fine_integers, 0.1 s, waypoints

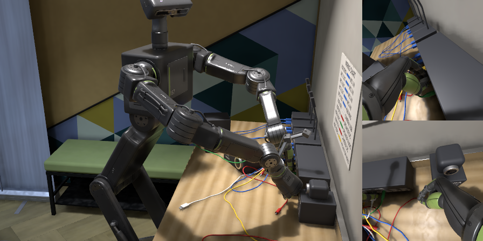R 568 -68 54, -30 63 -72, 91 -2 -40, 0, tips 10 47 124, 22 48 123, 7 44 68, -10 41 61, -22 40 55. L 534 122 48, 24 12 -96, 28 -96 -5, 10, tips 16 -30 124, 24 -55 126, 6 -54 126, -11 -43 56, -22 -42 51. Base. Camera 846 -1393 794, -44 83 -35, 89 46 0
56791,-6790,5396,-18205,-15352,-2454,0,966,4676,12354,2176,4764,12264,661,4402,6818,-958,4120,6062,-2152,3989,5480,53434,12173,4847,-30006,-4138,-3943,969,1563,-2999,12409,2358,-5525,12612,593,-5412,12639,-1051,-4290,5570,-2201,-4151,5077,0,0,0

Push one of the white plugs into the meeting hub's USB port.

56836,-6861,5519,-18277,-15333,-2489,0,1144,4675,12419,2181,4830,12309,588,4398,6920,-969,4143,6146,-2131,3989,5467,53763,12315,4643,-29448,-3909,-3790,36,2312,-8527,8808,1709,-2581,10985,386,-2640,10747,-1028,-4273,5579,-2128,-4066,5130,-13,16,3
